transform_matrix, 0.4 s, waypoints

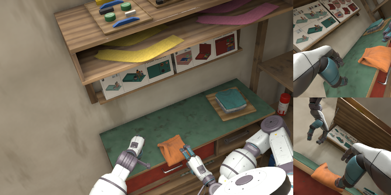R 651 -43 907, 90 -2 -43, 43 3 90, 75, tips 22 10 153, 30 106 155, 5 106 154. L 776 162 973, 37 -15 -92, -73 56 -39, 47, tips 21 -25 153, 30 -91 155, 6 -92 154. Base. Camera -164 394 2185, 71 -24 -66, -43 -89 -14
right matrix: 0.005 0.433 0.902 0.651 0.999 0.035 -0.022 -0.043 -0.041 0.901 -0.432 0.907; gripper: 0.075; thumb: 0.022 0.010 0.153; index: 0.030 0.106 0.155; middle: 0.005 0.106 0.154
left matrix: -0.575 -0.730 0.370 0.776 -0.812 0.565 -0.148 0.162 -0.101 -0.386 -0.917 0.973; gripper: 0.047; thumb: 0.021 -0.025 0.153; index: 0.030 -0.091 0.155; middle: 0.006 -0.092 0.154
base: 0.000 0.000 0.000

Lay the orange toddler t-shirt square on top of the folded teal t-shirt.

right matrix: 0.065 0.403 0.913 0.653 0.998 -0.008 -0.067 -0.036 -0.020 0.915 -0.403 0.864; gripper: 0.076; thumb: 0.022 0.011 0.153
left matrix: -0.575 -0.730 0.369 0.776 -0.812 0.565 -0.148 0.162 -0.100 -0.385 -0.917 0.973; gripper: 0.046; middle: 0.006 -0.091 0.154
